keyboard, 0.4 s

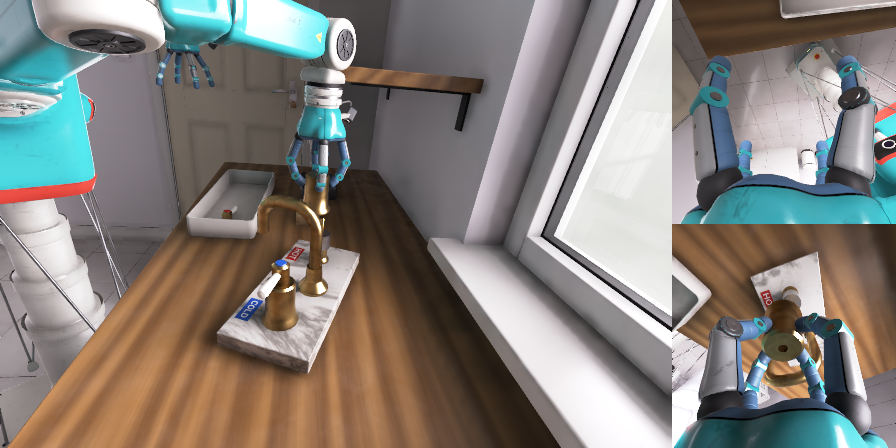R -17 186 556, 0 100 0, 18 0 -98, 38, tips 0 -26 123, 25 0 123, 0 25 123, -27 0 123. L -425 81 1017, 0 100 0, 67 0 -74, 126, tips 0 73 123, 73 0 123, 0 -73 123, -73 0 123. Base. Camera 379, 4 44 90, 100 -9 0

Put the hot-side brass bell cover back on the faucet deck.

R> d12 f34 s3 e1 x15
